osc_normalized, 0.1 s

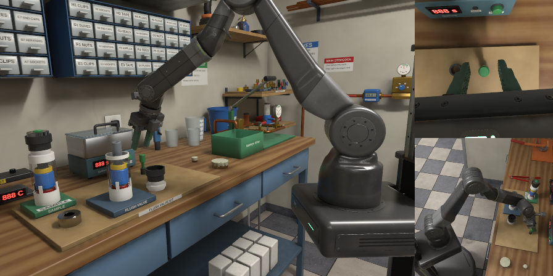R 649 -268 117, 34 -25 -90, -59 -81 0, 43. Base. Camera 409 684 321, 1 -98 -19, -100 0 -3

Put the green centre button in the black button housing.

[-0.003, 0.007, -0.049, 0.000, 0.000, 0.000, 0.21, 0.000, 0.000, 0.000]
